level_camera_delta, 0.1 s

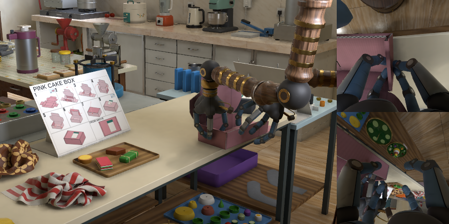R 315 642 1849, -60 80 8, -49 -29 -82, 92, tips 0 -56 179, 55 0 179, 0 55 179, -48 -2 177. L 171 689 1933, 2 99 11, -3 11 -99, 16, tips 0 11 178, 26 -1 176, 1 -24 176, -11 0 177. Base. Camera 734, 0 29 96, 100 0 0

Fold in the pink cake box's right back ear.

R499501502500500500501t500500500i500500500m500500500r493502501 L499501501500500500502t500502500i501500500m500499500r499500500 B500500500
